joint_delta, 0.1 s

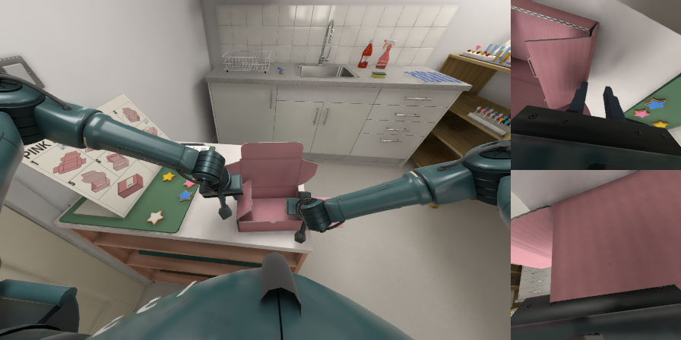R joints 88 27 -128 111 -159 65 -65, 492 -107 26, 69 3 -72, -5 100 0, 2. L joints 104 34 -125 118 -116 57 -78, 444 125 89, 35 -5 -94, -13 99 -10, 30. Torso joints 401. Base. Head 6 43. Camera 111 8 533, 72 7 -69, 10 -100 0

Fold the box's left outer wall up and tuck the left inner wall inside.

R490495496495477509510499 L453549494555268494646535 B500500500
